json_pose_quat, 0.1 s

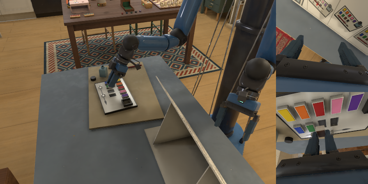R 640 -193 884, 49 -10 -87, 19 98 0, 20. L 435 353 929, 47 18 -87, 17 -98 -11, 94. Base. Camera 981 619 1505, -41 -67 -62, -85 53 -1
{"right": {"position": [0.640, -0.193, 0.884], "rotation": [0.257, 0.092, 0.962, -0.026], "gripper": 0.020}, "left": {"position": [0.435, 0.353, 0.929], "rotation": [0.075, -0.963, -0.071, -0.247], "gripper": 0.094}, "base": [0.000, 0.000, 0.000]}

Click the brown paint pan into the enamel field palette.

{"right": {"position": [0.646, -0.190, 0.867], "rotation": [0.259, 0.099, 0.961, -0.026], "gripper": 0.000}}
